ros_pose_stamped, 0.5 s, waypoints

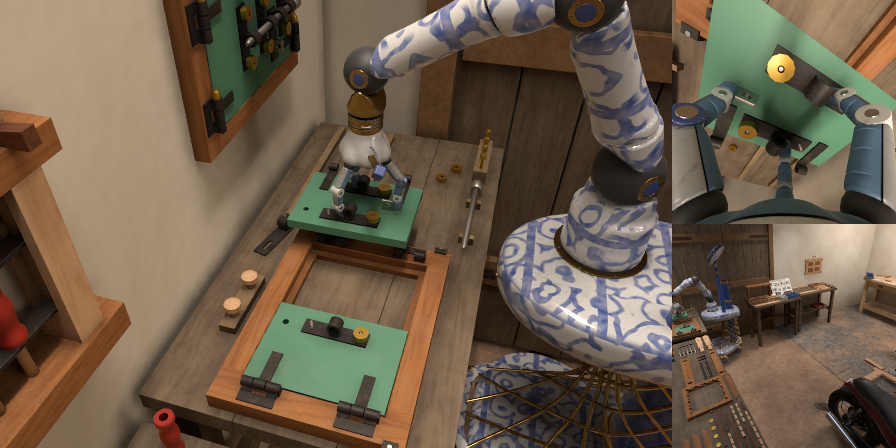R 492 59 921, 0 -1 -100, 100 0 0, 97, tips 0 -64 147, 45 28 147, -45 27 147. Base. Camera 275 882 1557, 24 -73 -64, -95 -30 -1
pose: {position: {x: 0.4919, y: 0.0593, z: 0.9210}, orientation: {x: 0.707, y: 0.707, z: -0.001, w: 0.003}}
gripper: {position: 0.0966}
thumb: {thumb_x: 0.0000, thumb_y: -0.0635, thumb_z: 0.1471}
index: {index_x: 0.0449, index_y: 0.0279, index_z: 0.1467}
middle: {middle_x: -0.0447, middle_y: 0.0275, middle_z: 0.1466}
base: {forward: 0.0000, left: 0.0000, turn_left: 0.000}

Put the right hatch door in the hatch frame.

pose: {position: {x: 0.4548, y: 0.1836, z: 0.9114}, orientation: {x: 0.707, y: 0.708, z: 0.001, w: 0.001}}
gripper: {position: 0.0821}
thumb: {thumb_x: 0.0000, thumb_y: -0.0285, thumb_z: 0.1441}
index: {index_x: 0.0369, index_y: 0.0066, index_z: 0.1440}
middle: {middle_x: -0.0357, middle_y: 0.0066, middle_z: 0.1437}
base: {forward: 0.0000, left: 0.0001, turn_left: 0.000}
